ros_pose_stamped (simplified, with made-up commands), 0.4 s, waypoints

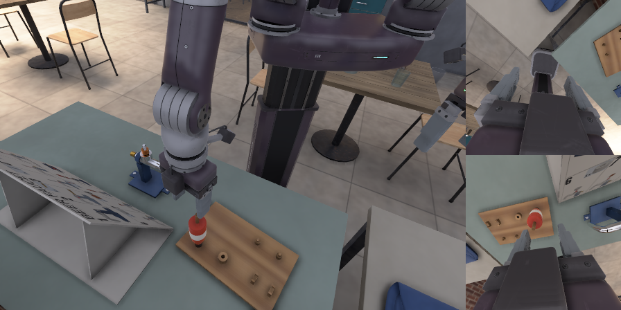R 401 -409 168, 0 0 -100, -70 -71 0, 58. L 406 84 309, 0 0 -100, 0 -100 0, 94. Base. Camera 689 -393 583, -70 15 -70, 14 99 7
right_pose: {position: {x: 0.4008, y: -0.4095, z: 0.1677}, orientation: {x: 0.925, y: -0.379, z: -0.002, w: 0.001}}
right_gripper: {position: 0.0579}
left_pose: {position: {x: 0.4061, y: 0.0835, z: 0.3092}, orientation: {x: -1.000, y: 0.000, z: 0.001, w: 0.001}}
left_gripper: {position: 0.0940}
base: {forward: 0.0000, left: 0.0000, turn_left: 0.000}

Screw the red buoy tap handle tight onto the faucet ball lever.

right_pose: {position: {x: 0.4185, y: -0.3982, z: 0.1645}, orientation: {x: 0.954, y: -0.300, z: 0.002, w: 0.002}}
right_gripper: {position: 0.0609}
left_pose: {position: {x: 0.4058, y: 0.0833, z: 0.3093}, orientation: {x: -1.000, y: 0.000, z: 0.001, w: 0.000}}
base: {forward: -0.0002, left: 0.0000, turn_left: 0.000}
